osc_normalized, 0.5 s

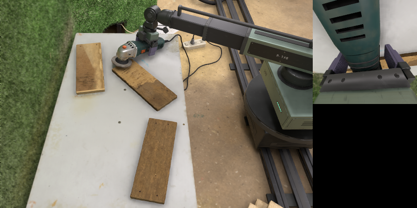R 709 -271 342, 20 16 -97, -64 77 0, 94. Camera 697 820 1214, -3 -64 -77, -100 2 2

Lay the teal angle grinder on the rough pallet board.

[-0.001, -0.001, -0.002, 0.000, 0.000, -0.005, -0.06]
